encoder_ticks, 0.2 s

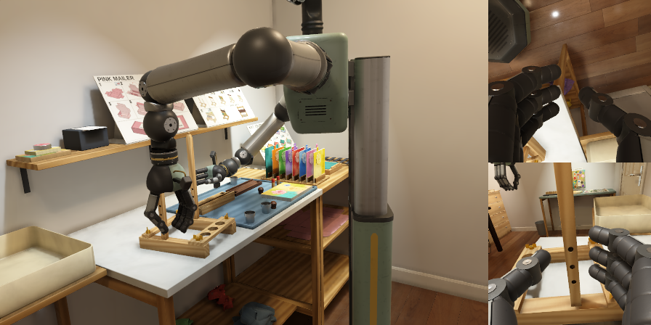R joints 30 60 -75 88 7 52 139, 488 -162 174, 27 96 0, 96 -27 -1, 40, tips 0 -29 145, 23 28 147, 0 28 147, -23 28 147. L joints 124 84 -131 120 -82 -1 -10, 378 444 236, 0 -1 -100, 71 71 0, 18, tips 0 19 145, 23 -18 147, 0 -17 146, -23 -18 147. Torso joints 857. Base. Camera 48 1250 560, 18 -96 -21, -98 -17 -6
2388,2726,1190,3045,2130,2641,3625,40,0,-29,145,23,28,147,0,28,147,-23,28,147,3460,3006,553,3414,1119,2041,1931,18,0,19,145,23,-18,147,0,-17,146,-23,-18,147,857,0,0,2048

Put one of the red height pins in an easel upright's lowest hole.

2387,2728,1192,3043,2131,2646,3625,40,0,-29,145,23,28,147,0,28,147,-23,28,147,3460,3006,553,3414,1119,2041,1931,18,0,18,145,23,-18,147,0,-17,146,-23,-18,147,857,0,0,2048
